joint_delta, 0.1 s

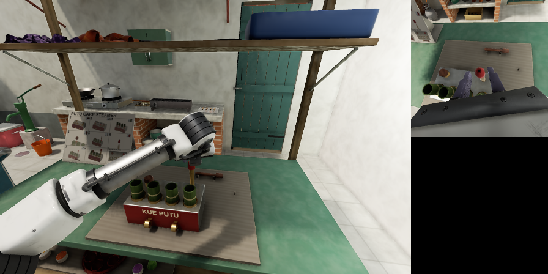R joints -89 103 64 120 -75 -85 116, 704 244 243, 61 35 -71, 52 -86 2, 37. Torso joints 534. Base. Head 20 24. Camera 256 32 540, 86 31 -41, 34 -94 0

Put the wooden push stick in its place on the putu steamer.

R558545509432487464421497 T498 B500500500
